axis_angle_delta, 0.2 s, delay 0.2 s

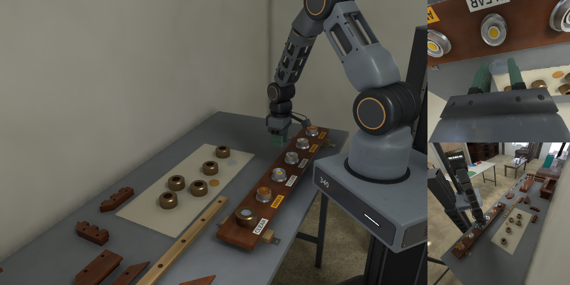R 122 -380 910, 1 -1 -100, 79 61 0, 35. Base. Camera 705 584 1474, -29 -85 -45, -93 36 -6

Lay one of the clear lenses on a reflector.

position: -2.9 3.8 -0.7; rotation: 0.66 0.17 0.73 0.7; gripper: 3.2
base: 0.0 0.0 0.0
